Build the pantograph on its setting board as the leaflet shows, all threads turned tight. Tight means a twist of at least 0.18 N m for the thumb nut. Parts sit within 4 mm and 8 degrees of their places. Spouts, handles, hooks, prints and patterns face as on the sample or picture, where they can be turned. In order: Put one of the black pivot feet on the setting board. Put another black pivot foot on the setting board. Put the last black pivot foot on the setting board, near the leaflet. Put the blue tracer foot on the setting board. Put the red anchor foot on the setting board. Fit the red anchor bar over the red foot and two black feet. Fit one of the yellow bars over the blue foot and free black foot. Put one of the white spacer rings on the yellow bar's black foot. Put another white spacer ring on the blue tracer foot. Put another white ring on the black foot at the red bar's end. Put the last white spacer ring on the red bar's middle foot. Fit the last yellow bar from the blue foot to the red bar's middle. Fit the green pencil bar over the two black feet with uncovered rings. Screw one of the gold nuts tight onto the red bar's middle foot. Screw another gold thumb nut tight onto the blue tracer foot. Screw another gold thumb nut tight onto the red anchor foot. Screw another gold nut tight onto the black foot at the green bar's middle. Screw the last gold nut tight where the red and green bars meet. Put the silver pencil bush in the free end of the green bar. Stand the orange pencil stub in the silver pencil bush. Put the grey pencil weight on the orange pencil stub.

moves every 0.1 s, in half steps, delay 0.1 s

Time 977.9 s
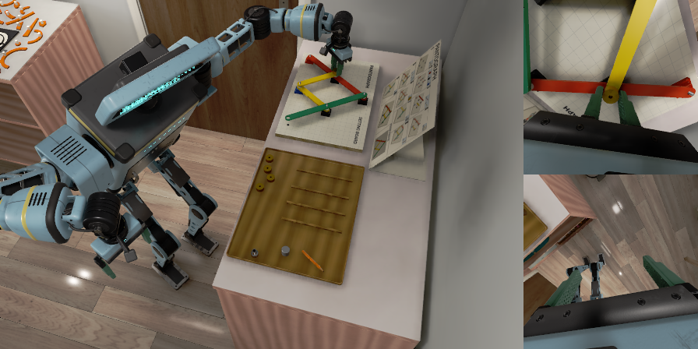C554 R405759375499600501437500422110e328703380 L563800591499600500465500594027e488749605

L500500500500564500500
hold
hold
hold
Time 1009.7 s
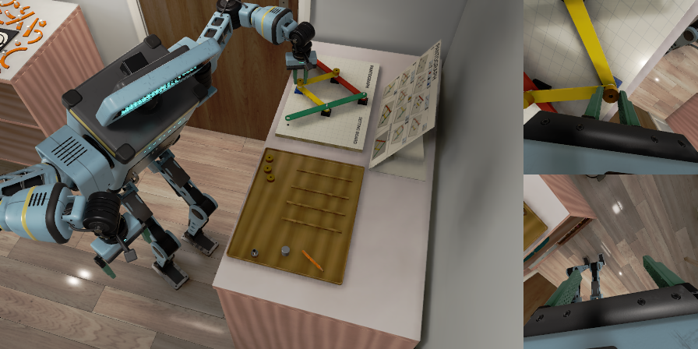C554 R405759375499600501437500422110e328704379 L527799577499600500400499506027e463747619

L500500500498610499500
L500500500498610499500
L500500500500610500500e503504499
L499500497500608500500
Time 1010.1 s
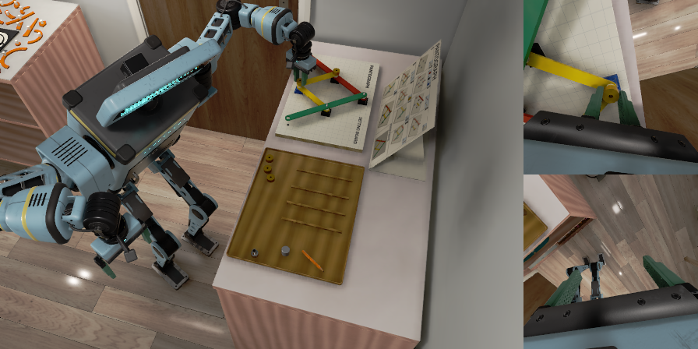C554 R405759375499600501437500422110e328704379 L527799577499600500437500577027e462747619

L501500498500608500500e499506502
L501500498500610500500
L500500500500604500500
L500500500500564500500e500506500
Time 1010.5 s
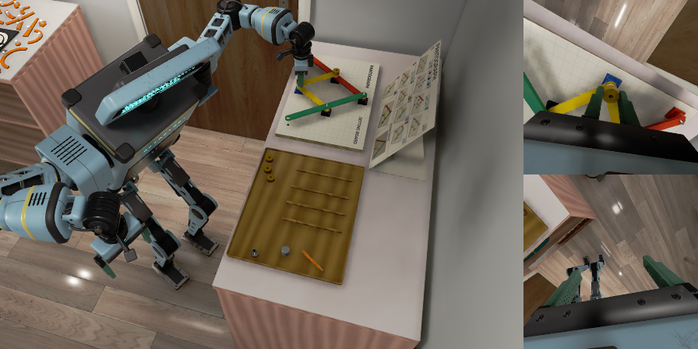C554 R405759375500600500437500422110e328703379 L527799577499600500514500599027e463748619

hold
hold
hold
L500500500500496500510
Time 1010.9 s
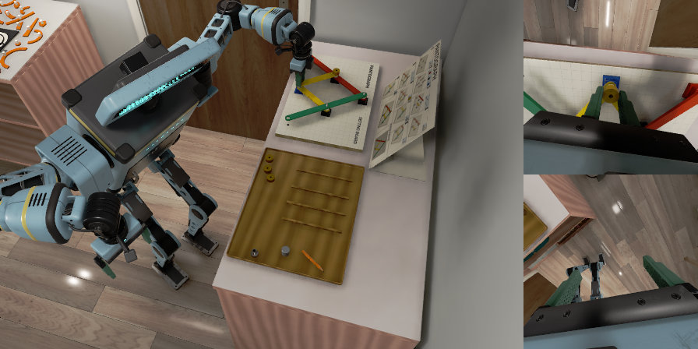C554 R405759375499600501437500422110e328703379 L527799577499600500541500591027e463749619

L500500500500486500508
L500500500500452500500
L500500500500416500500
L500500500500398500500e500500500
